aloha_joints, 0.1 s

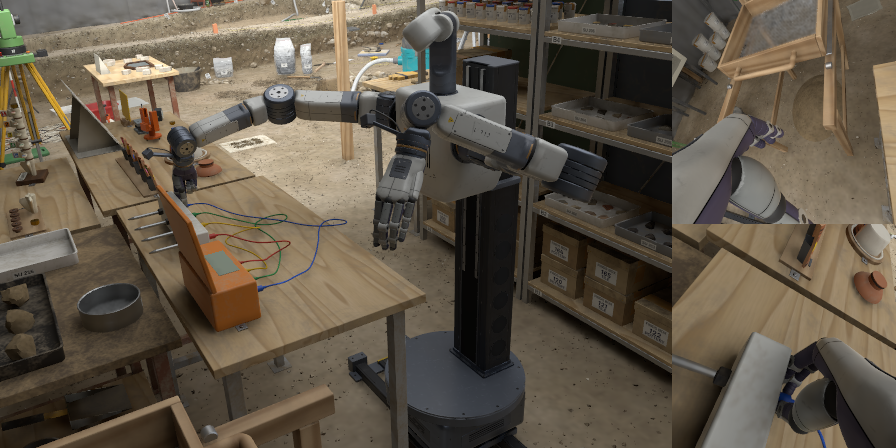R joints 97 42 -119 45 -93 80 -75, 665 -518 852, 11 23 -97, -16 -96 -24, 6, tips 8 36 124, 25 56 125, 5 60 125, -10 43 56, -22 41 51. L joints 118 77 -90 109 81 -98 63, 478 413 1075, -8 -14 -99, -83 -53 14, 96, tips 15 12 123, 21 -106 124, 4 -106 125, -13 -107 122, -28 -104 102. Torso joints 598. Base. Camera 1076 1362 1600, -41 -81 -42, -88 48 -7
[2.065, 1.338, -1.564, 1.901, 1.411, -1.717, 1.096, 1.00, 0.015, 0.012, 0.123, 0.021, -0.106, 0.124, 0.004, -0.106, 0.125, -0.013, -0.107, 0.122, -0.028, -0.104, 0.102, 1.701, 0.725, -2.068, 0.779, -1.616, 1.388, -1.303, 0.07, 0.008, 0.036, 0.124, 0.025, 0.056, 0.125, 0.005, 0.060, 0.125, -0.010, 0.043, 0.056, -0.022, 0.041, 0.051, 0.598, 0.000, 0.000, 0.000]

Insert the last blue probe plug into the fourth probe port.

[2.064, 1.339, -1.564, 1.899, 1.411, -1.716, 1.095, 1.00, 0.015, 0.012, 0.123, 0.021, -0.106, 0.124, 0.004, -0.106, 0.125, -0.013, -0.107, 0.122, -0.028, -0.104, 0.102, 1.722, 0.763, -2.071, 0.849, -1.636, 1.359, -1.346, 0.00, 0.019, 0.066, 0.110, 0.021, 0.040, 0.119, 0.005, 0.044, 0.118, -0.010, 0.042, 0.056, -0.021, 0.041, 0.051, 0.598, 0.000, 0.000, 0.001]
